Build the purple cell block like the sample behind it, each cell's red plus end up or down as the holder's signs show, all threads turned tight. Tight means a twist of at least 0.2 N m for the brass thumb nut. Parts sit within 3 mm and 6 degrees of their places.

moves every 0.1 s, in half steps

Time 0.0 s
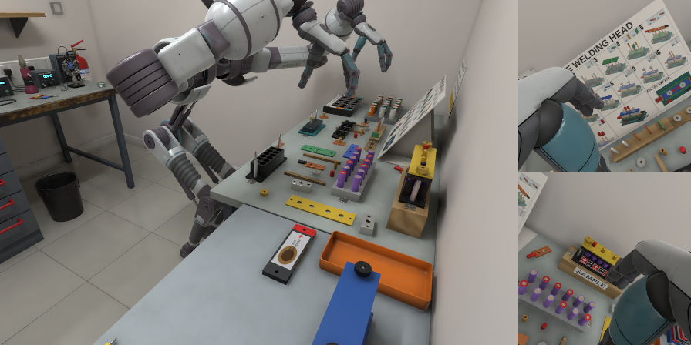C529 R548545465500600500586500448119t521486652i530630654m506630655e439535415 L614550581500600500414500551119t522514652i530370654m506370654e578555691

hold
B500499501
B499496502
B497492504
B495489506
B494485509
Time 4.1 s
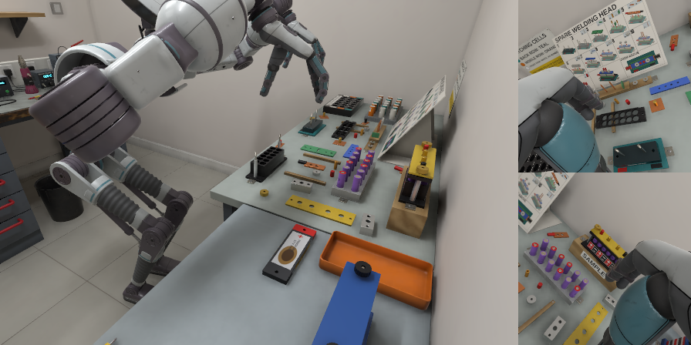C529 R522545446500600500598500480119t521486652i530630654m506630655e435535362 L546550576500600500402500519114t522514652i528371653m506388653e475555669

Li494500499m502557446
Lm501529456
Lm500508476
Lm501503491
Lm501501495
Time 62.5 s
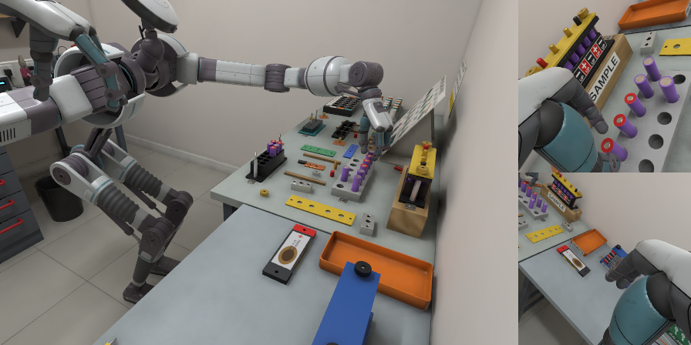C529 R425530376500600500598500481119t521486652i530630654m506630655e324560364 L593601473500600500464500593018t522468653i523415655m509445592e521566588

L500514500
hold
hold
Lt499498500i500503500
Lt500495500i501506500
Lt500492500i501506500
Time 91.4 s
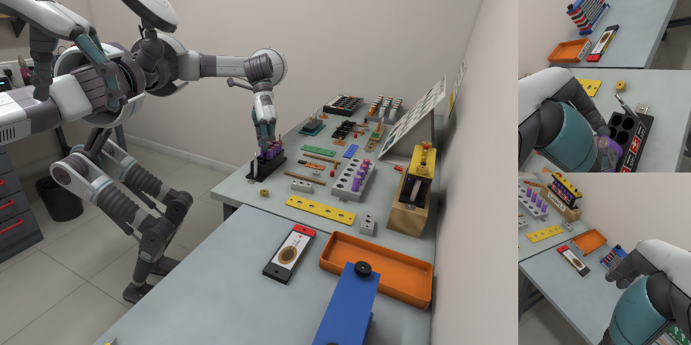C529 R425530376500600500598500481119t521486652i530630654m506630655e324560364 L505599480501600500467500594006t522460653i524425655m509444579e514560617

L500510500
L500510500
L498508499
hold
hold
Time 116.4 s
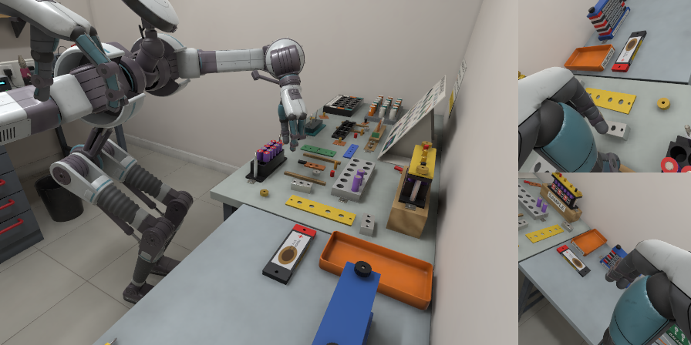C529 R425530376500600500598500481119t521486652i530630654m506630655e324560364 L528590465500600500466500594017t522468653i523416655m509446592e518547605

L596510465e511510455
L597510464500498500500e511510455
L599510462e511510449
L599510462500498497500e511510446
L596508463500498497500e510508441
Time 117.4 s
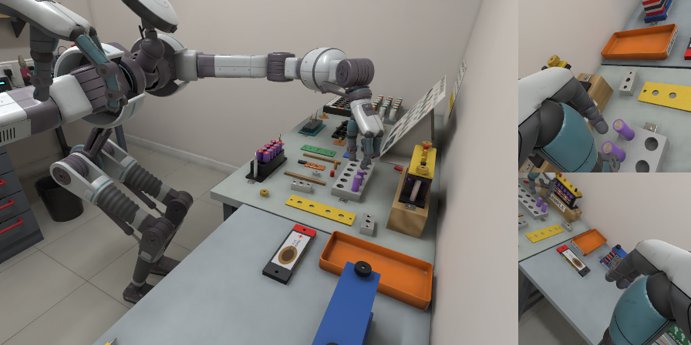C529 R425530376500600500598500481119t521486652i530630654m506630655e324560364 L576595447499600501464499593017t522468653i523416655m509446593e523552575

L523502491e500502484
L508500496
hold
hold
hold
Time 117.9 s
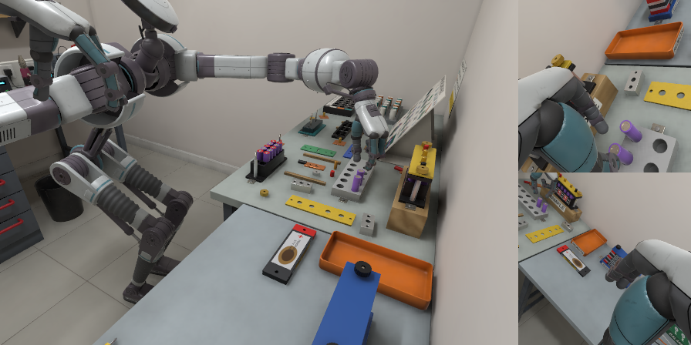C529 R425530376500600500598500481119t521486652i530630654m506630655e324560364 L578595446500600500464500593017t522468653i523416655m509446593e523552573

L500508500
L499518502
L499528502
L500532500
L500528500
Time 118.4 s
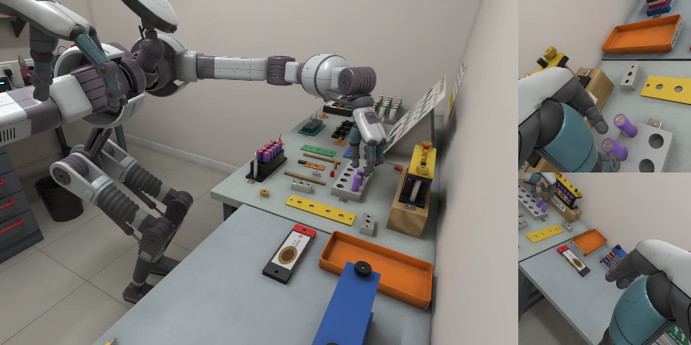C529 R425530376500600500598500481119t521486652i530630654m506630655e324560364 L578601446500600500464500593017t522468653i523416655m509446593e523555574

L500520500
L500510500
hold
hold
Lt499497500i500505500
Lt499493500i500506500
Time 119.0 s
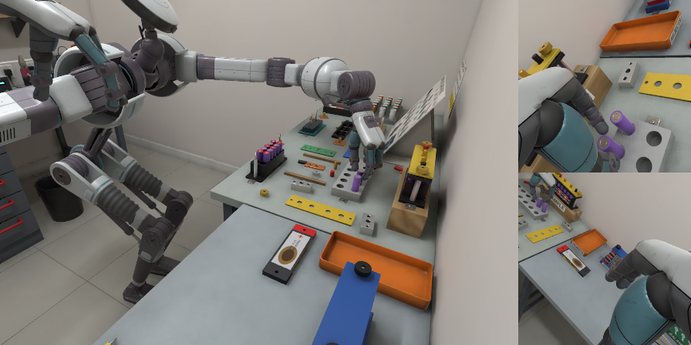C529 R425530376500600500598500481119t521486652i530630654m506630655e324560364 L578603446500600500464500593014t521466653i523418655m509446593e523557574

Lt500490500i501506500
Lt500496500i501506500
Lt500496500i501505500
Lt500497499i500506498m500500499
Lt501490497i501509497m500500496
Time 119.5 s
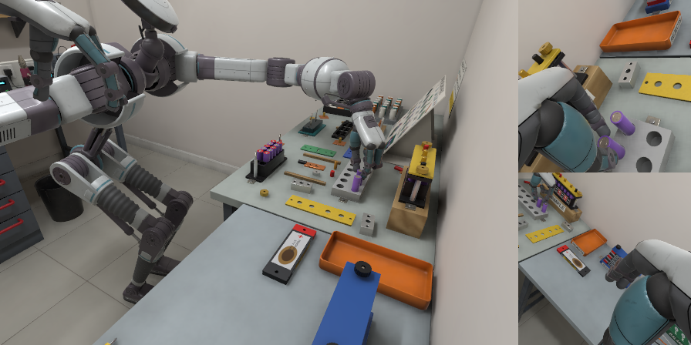C529 R425530376500600500598500481119t521486652i530630654m506630655e324560364 L578603446500600500464500593006t521461653i524424655m509446592e523557574

Lt502486496i502513496
L500494500m500500496
L500482500t501486496i502514496m500500496
L500464500m500500496e500474500
L500446500m500500496
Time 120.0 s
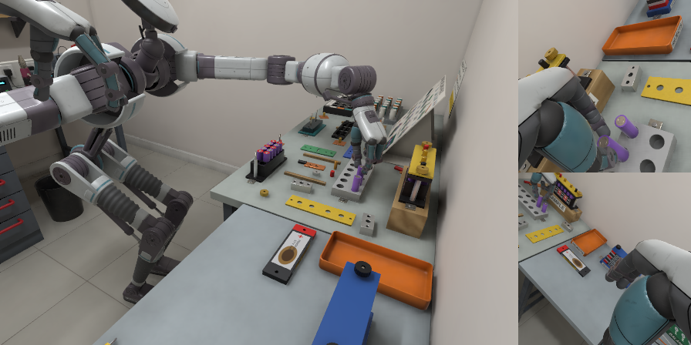C529 R425530376500600500598500481119t521486652i530630654m506630655e324560364 L578597446500600500464500593005t521460653i524424655m509446585e523554574

L487430503
L471420507t502486496m500500496
L453428513502492501500e497456529
L436454517503480503500m500500496e496454536
L422478521505472504500e495464540
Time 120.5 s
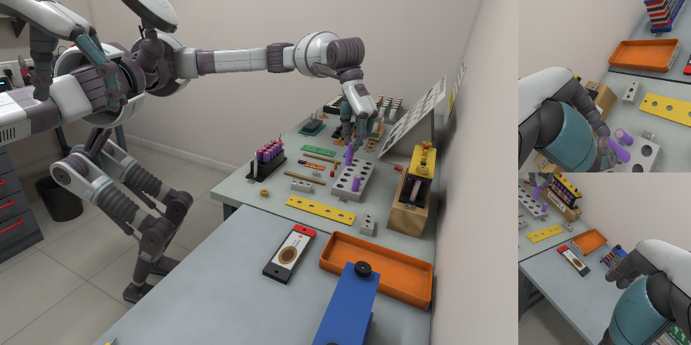C529 R425530376500600500598500481119t521486652i530630654m506630655e324560364 L566581449500600501455499589005t521460653i524424655m509445580e523544579

L407492524505472504500m500499498e494468542
L400498526506474502500e492466540
L396498528506474502500e493470530
L397496527505474504500e494474523
L397500527505472504500e494472513
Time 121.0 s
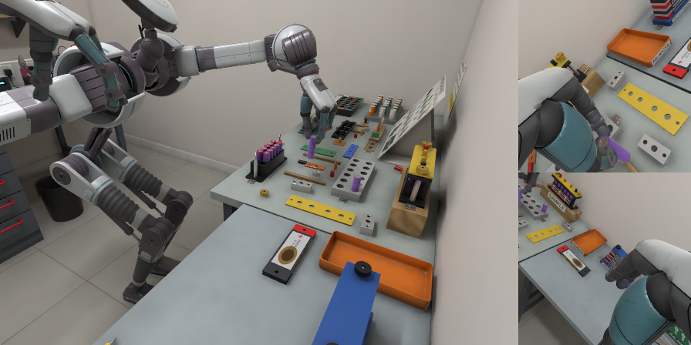C529 R425530376500600500598500481119t521486652i530630654m506630655e324560364 L539580457497600505434495575005t521460653i524424655m509444579e521536589

L397500527505472504500e494468511
L396498525506474502500e494466501
L397496527507474504500e496466489
L397498527506474505500e496468483
L404502525506474505500
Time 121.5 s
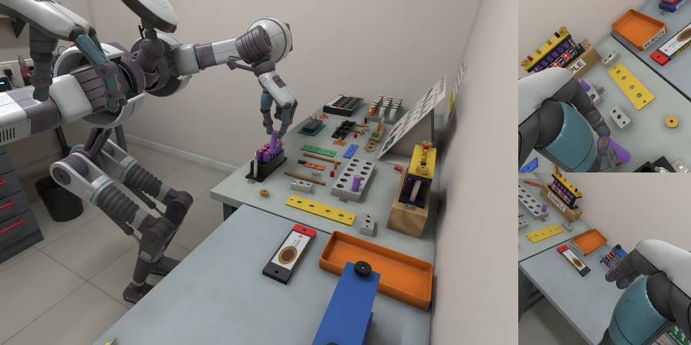C529 R425530376500600500598500481119t521486652i530630654m506630655e324560364 L511580465493600507418491556005t521460653i524424655m509444579e519527589

L421502520506478502500
L446516515506486502500
L474536510503494503500
L492546506e504520495
L500540503e503516500
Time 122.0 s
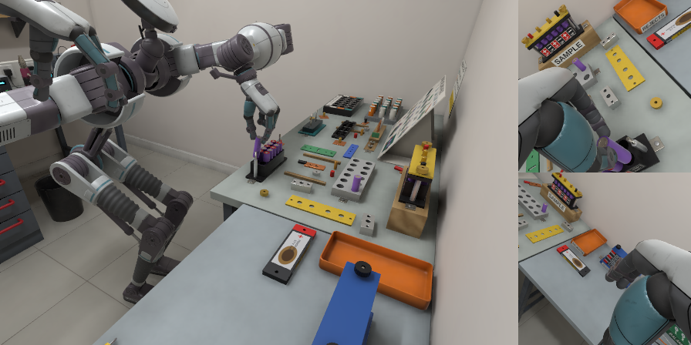C529 R425530376500600500598500481119t521486652i530630654m506630655e324560364 L501587468492599509413489548005t521460653i524424655m509444579e520527586

L502524501
L500510500t502490497i501509497
Lt502494499i501506499
hold
Li501506498m500500501
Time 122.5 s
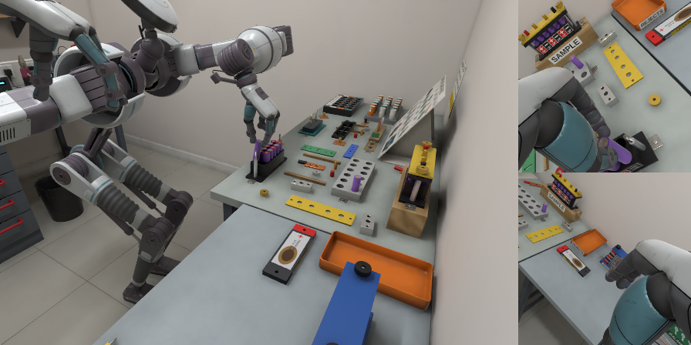C529 R425530376500600500598500481119t521486652i530630654m506630655e324560364 L501589468491599509413488548006t522460653i524424655m509444579e520529586

L500502500501500498500
L498504499504500495500
L497508500504500495500
L496508499502500494500
L498508499
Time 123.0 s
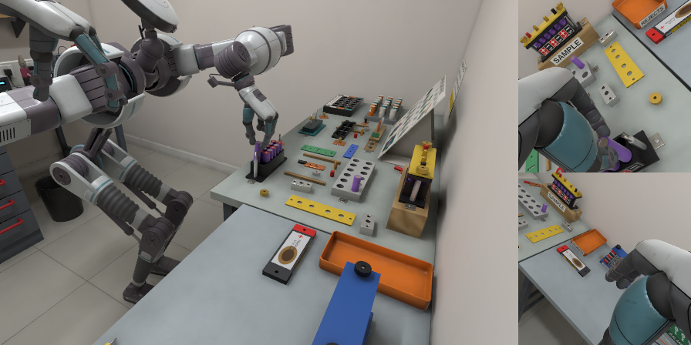C529 R425530376500600500598500481119t521486652i530630654m506630655e324560364 L501590468495599511413491548006t522460653i524424655m509444579e520528584

L501508498501500498500t501493498i501507499
Lt501491497i501508498
L503508500501500498500t501490497i501510497
L502508501500500497500t501489497i501511497m500500499
L497508503495500496500t502487497i502512497
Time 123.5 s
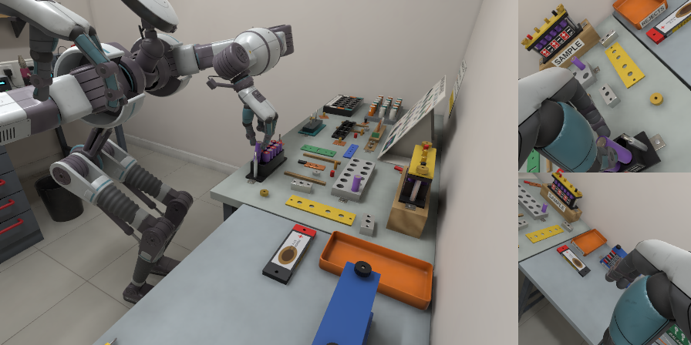C529 R425530376500600500598500481119t521486652i530630654m506630655e324560364 L501591468497599511413493548005t522460653i524425655m509444579e520528583

L495510506492500494500t502486496i502513496
L495512509491500492500
L501500498500500500500
hold
hold
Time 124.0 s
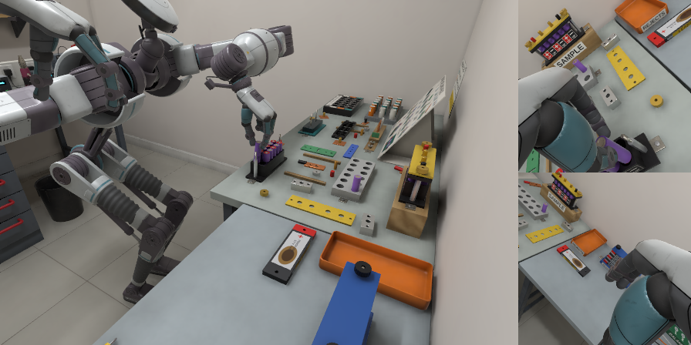C529 R425530376500600500598500481119t521486652i530630654m506630655e324560364 L501591468499600508413495548004t522459653i524425655m509444579e520529584

hold
hold
hold
L502498501t502488497i502511497
L500494500t501493498i501506498
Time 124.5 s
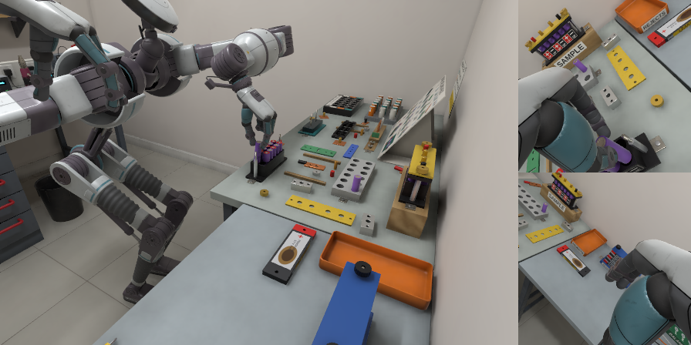C529 R425530376500600500598500481119t521486652i530630654m506630655e324560364 L501591468499600508413495548005t522460653i524425655m509444579e520529585

L500492500t501494499i501505499
L500492500
L500494500m500500501
hold
hold
hold
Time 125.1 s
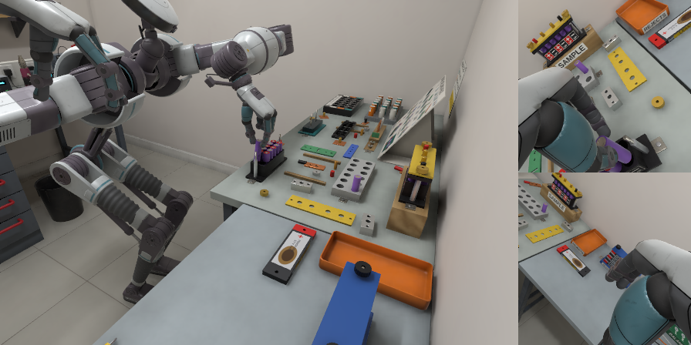C529 R425530376500600500598500481119t521486652i530630654m506630655e324560364 L501589468499600508413496548005t522460653i524424655m509445579e520528585

L500502500502500501500
L500506500504500501500
L500508500507500501500t501495498m500500501
L501510498507500501500
L501508498506500502500i500505498m500500501
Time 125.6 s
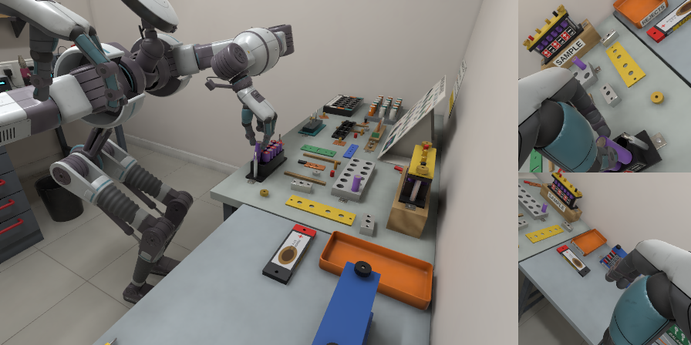C529 R425530376500600500598500481119t521486652i530630654m506630655e324560364 L501591468498599513413492548005t522460653i524424655m509445580e520528582

L500506500t501494499i500506498
L501504498
Lt501492498i501508498m500500499
L501502498498500499500t501490497i501509497
L500502500497500497500t501489497i502511497
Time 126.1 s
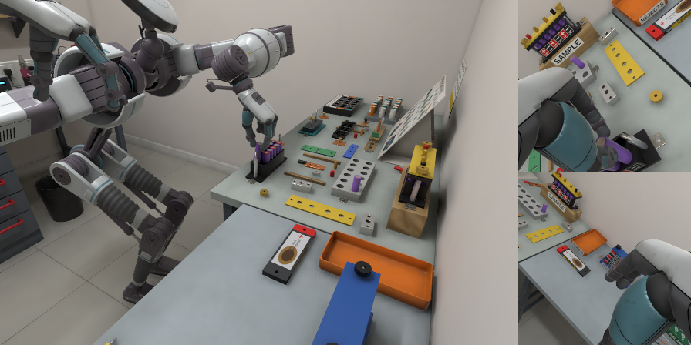C529 R425530376500600500598500481119t521486652i530630654m506630655e324560364 L501592468498599513413492548005t522459653i524424655m509444580e520528582

L497504503495500493500t501488497i502512497m500500499
L496504505495500493500t501487496i502513496
L493504505494500495500
L493504505492500494500
L495506506494500492500i502513496
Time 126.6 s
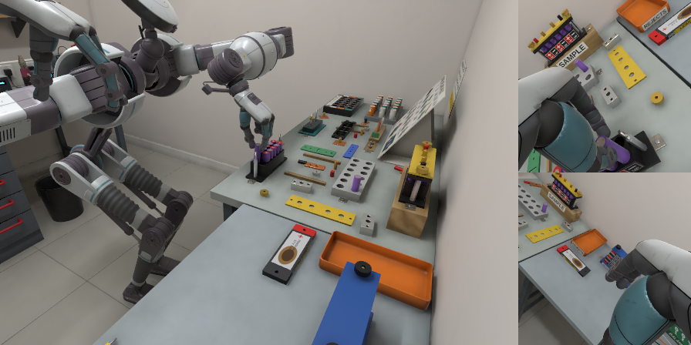C529 R425530376500600500598500481119t521486652i530630654m506630655e324560364 L500594469504600507412500548004t522459653i524425655m509444579e520530584

L496508505495500493500e499498504
L497510503
L499510502498500499500
L500510500
L500510500
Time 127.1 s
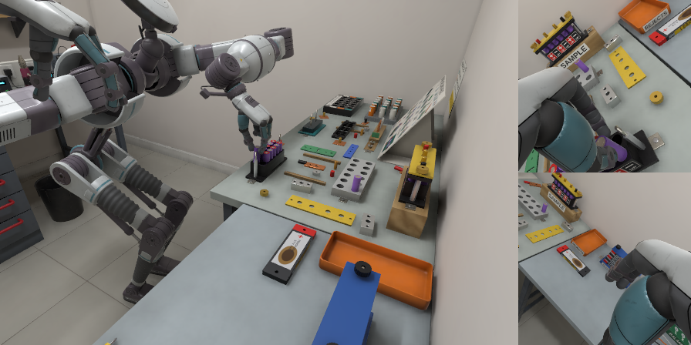C529 R425530376500600500598500481119t521486652i530630654m506630655e324560364 L500596469507600505412503548004t522459653i524425655m509445579e520531584

L500512500
L500514500
L502514501
L502512501
L502512501
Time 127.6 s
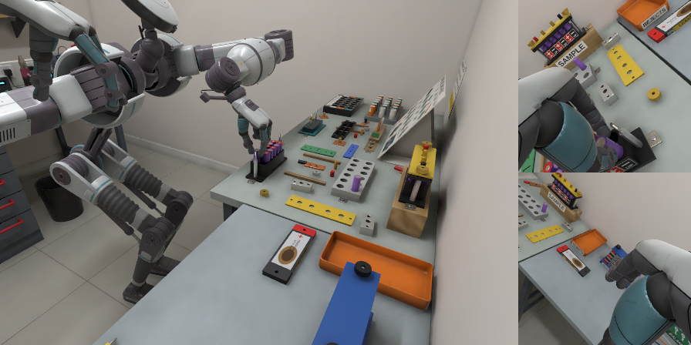C529 R425530376500600500598500481119t521486652i530630654m506630655e324560364 L499599469507600505412503548004t522459653i524425655m509445579e521532584

L503512500
L503512500
L502512501
L502510501
hold
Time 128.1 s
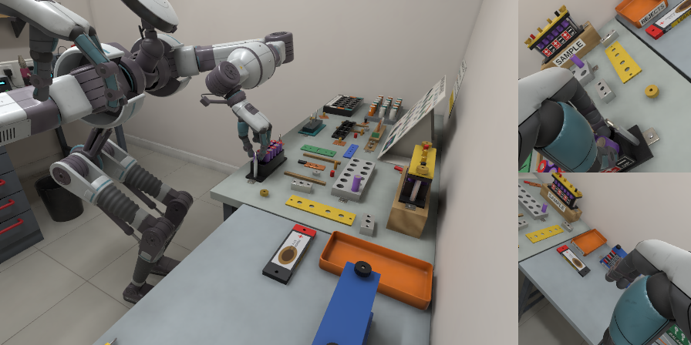C529 R425530376500600500598500481119t521486652i530630654m506630655e324560364 L499602469506600505412503548004t522460653i524425655m509445579e521534584

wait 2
Lt501493498i501506498
Lt500501500i500501500
Li500499500
hold
Lt499500500i500499500
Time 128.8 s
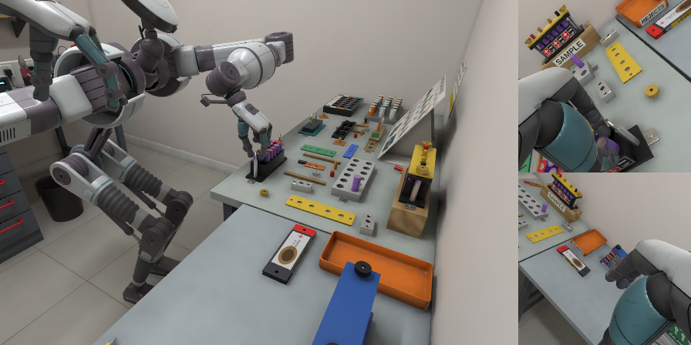C529 R425530376500600500598500481119t521486652i530630654m506630655e324560364 L500602469506600505412503548007t522462653i524424655m509445579e521535584

Lt500501500i500499500
Lt500504500i499495500
hold
Lm500500501
Lm500501506
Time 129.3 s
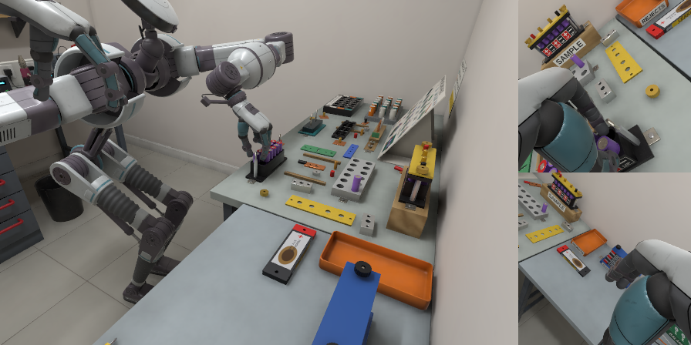C529 R425530376500600500598500481119t521486652i530630654m506630655e324560364 L500602469506600505412503548014t522466653i523419655m509445580e521535584

L498494499m500500507
L498482499t499500500m500500504e499484504
L504462498t499503500i499497500m500502505e496474507
L508438496m500502505e494462508
L527440489500506500500t500502500i500498500m500501505e494468513
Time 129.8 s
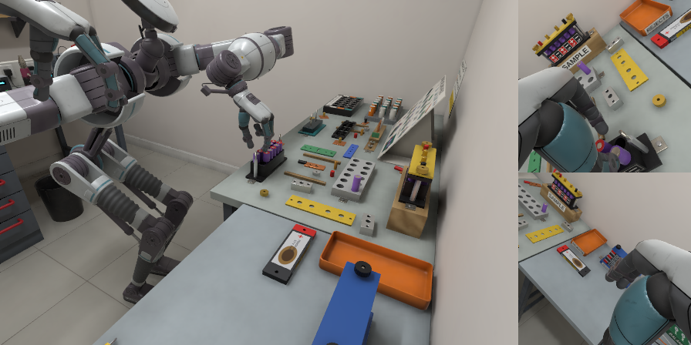C529 R425530376500600500598500481119t521486652i530630654m506630655e324560364 L501592468507600505413503549016t521468653i523416655m509447589e520529585

L553462477499516502500e495490525
L575488469499522504500m499499502e500514528
L590502463499526504500m499499502e502524523
L598508460497528503500e503528515
L600510458497526503500e505532507
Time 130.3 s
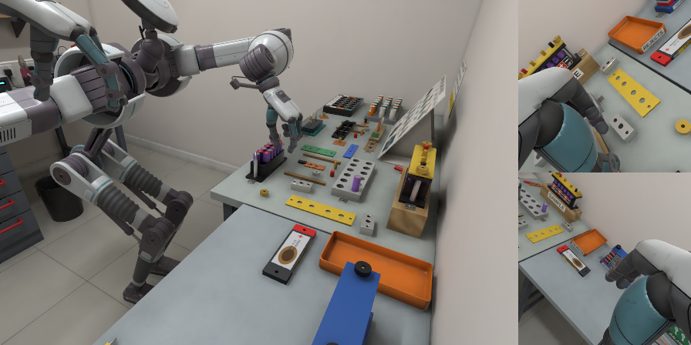C529 R425530376500600500598500481119t521486652i530630654m506630655e324560364 L523590459504600504425501566017t521468653i523416655m508446592e520531589

L598510460497526503500e505530494
L598510460496528502500e506530487
L598510460496528502500e507530479
L598512460496526502500e507532472
L600510458496526502500e508530460
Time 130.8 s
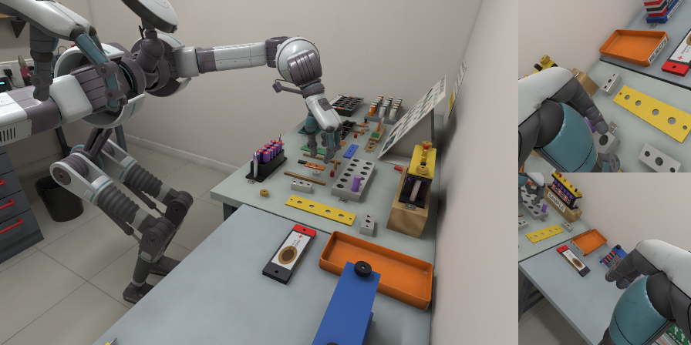C529 R425530376500600500598500481119t521486652i530630654m506630655e324560364 L549592448502600502444500583017t521468653i523416655m508446592e522538585

L598512457497526503500e507532451
L594510459497526500500e505530447
L585512464497524500500
L568508471497518500500
L545508480497512500500
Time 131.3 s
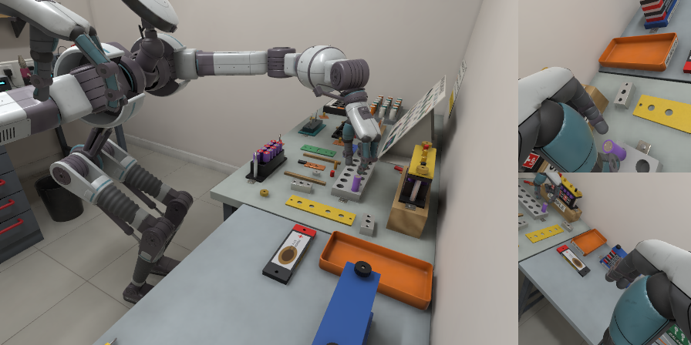C529 R425530376500600500598500481119t521486652i530630654m506630655e324560364 L571594439500600500462500593017t521468653i523416655m508446592e523546570

L525502489498506499500
L508502496
hold
hold
L500500500
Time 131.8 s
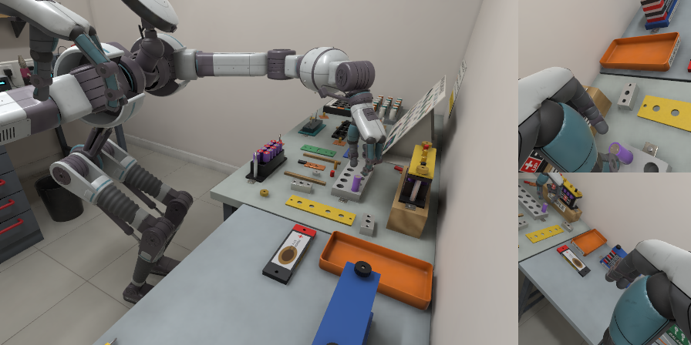C529 R425530376500600500598500481119t521486652i530630654m506630655e324560364 L573595438500600500464500593017t521468653i523416655m508446592e523548568

L500504500
L498514499
L498524499
L498530499
L500530500e500508503
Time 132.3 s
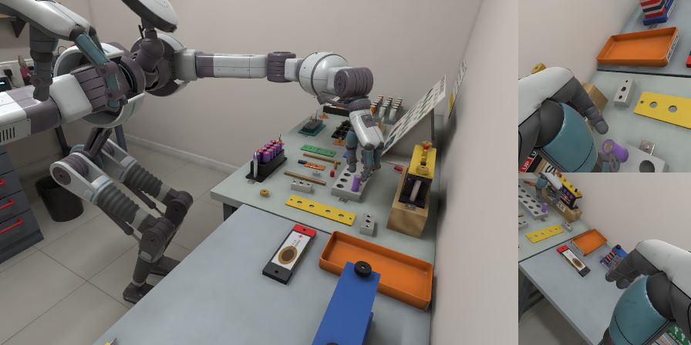C529 R425530376500600500598500481119t521486652i530630654m506630655e324560364 L573600437500600500464500593017t521468653i523416655m508446592e523551568

L500524500
L500514500
L500506500
hold
Lt500499500i500502500
Lt500495500i500506500
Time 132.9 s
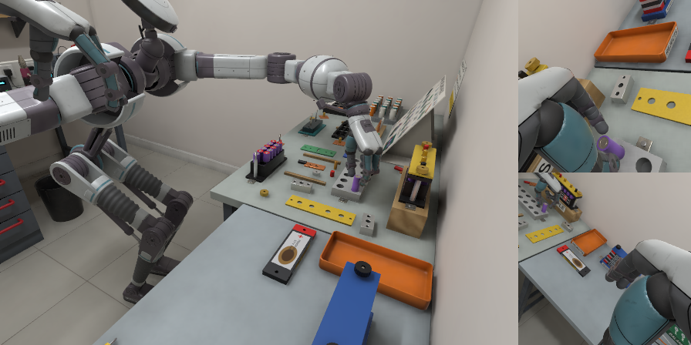C529 R425530376500600500598500481119t521486652i530630654m506630655e324560364 L573603438500600500464500593017t521468653i523416655m508446592e523551568

Lt500492500
Lt500491500i501506500
Lt500496500i501506500
Lt500501500i500503500
Lt500496499i500506498m500500499
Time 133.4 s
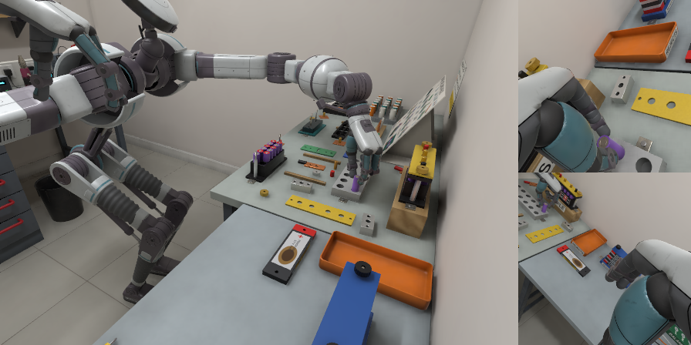C529 R425530376500600500598500481119t521486652i530630654m506630655e324560364 L573603438500600500464500593007t521462653i524423656m508446592e523551568

Lt501490497i501510497m500500496
L500500500t502485496i502512496
L500488500m500500496
L500472500t501485496i502513496m501500496
L498450499m501500496
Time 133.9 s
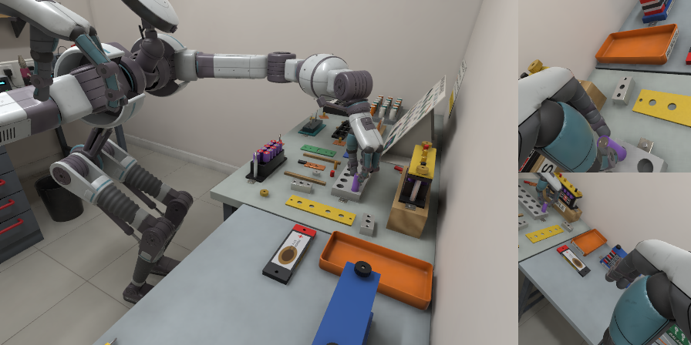C529 R425530376500600500598500481119t521486652i530630654m506630655e324560364 L573600438500600500464500593005t521460653i524425655m509446587e523550568

L493434502t502486496m500500496
L477420509m500500496e498454514
L458420517502498501500e497446526
L441442524503486503500m500500496e495446537
L431470526506472502500
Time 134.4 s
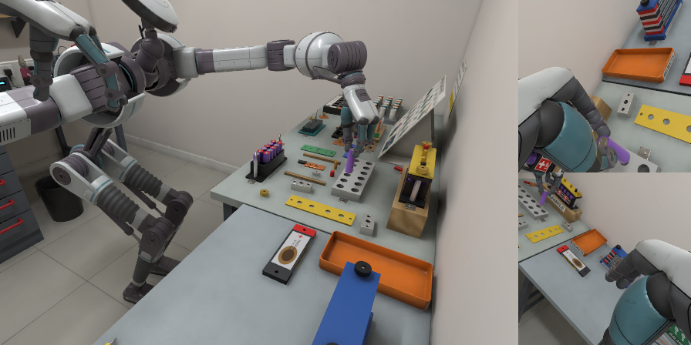C529 R425530376500600500598500481119t521486652i530630654m506630655e324560364 L565582441500600500460500591005t521460653i524425655m509446581e522539573

L419490532506468502500
L405496536505468504500m500499499
L399498541505468504500e491460539
L397498542507470504500e490458531
L396498541507470504500e489458522
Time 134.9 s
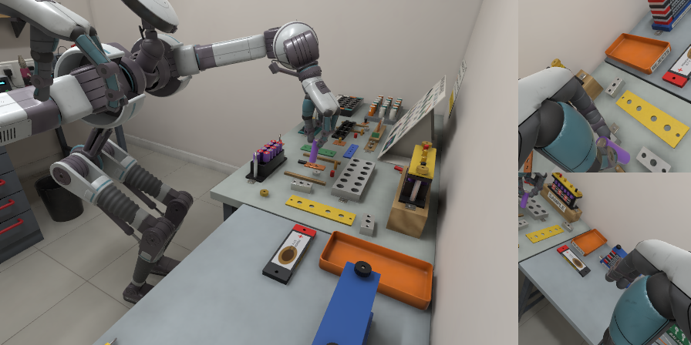C529 R425530376500600500598500481119t521486652i530630654m506630655e324560364 L540580451497600505434495575004t521459653i524425655m509445579e520528584

L396498541506468505500e490462512
L396498541506468505500e491464505
L398498538507470504500e491464495
L412500534507472504500e492466488
L427506528507476504500e494474485
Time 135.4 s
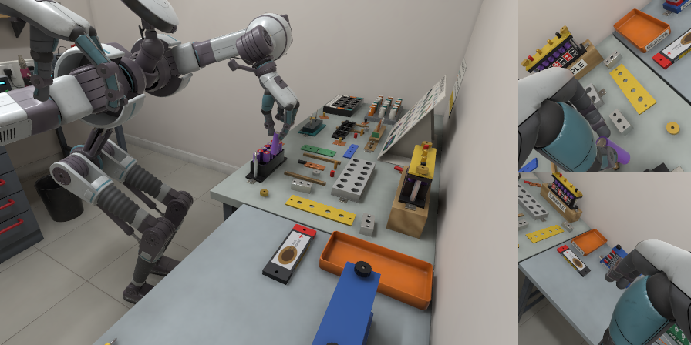C529 R425530376500600500598500481119t521486652i530630654m506630655e325560364 L513580462493599507416490553004t521459653i524425655m509445579e518519586

L456522518e499492489
L478544511503496503500e505514497
L495546506
L502534504
L502518501t502489497i502511497
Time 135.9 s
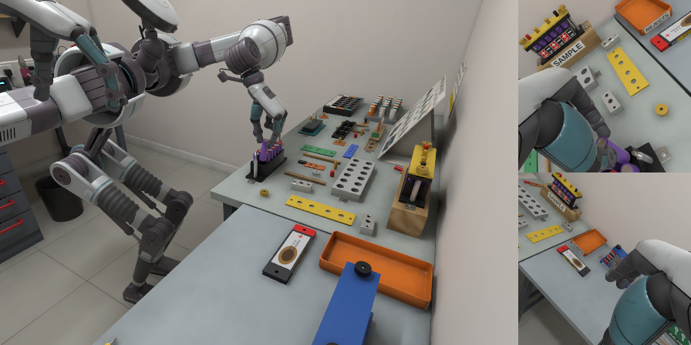C529 R425530376500600500598500481119t521486652i530630654m506630655e324560364 L507588465491599509413488548004t521459653i524425655m509445579e518521585

Lt502493498i501507498
Lt502495499i501505499
hold
Lm500500501
L498504499501500498500t500494498
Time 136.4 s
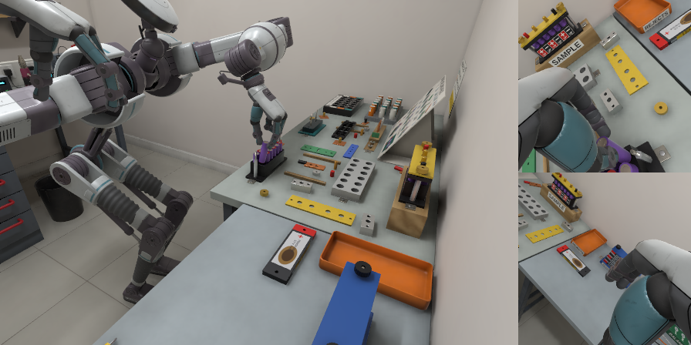C529 R425530376500600500598500481119t521486652i530630654m506630655e324560364 L507589465491599509413488548005t523460653i524424655m509445579e518522585

L498508499501500496500
L498510499502500494500
L498510499502500494500
L500508497
L501506498t501493499i501508498
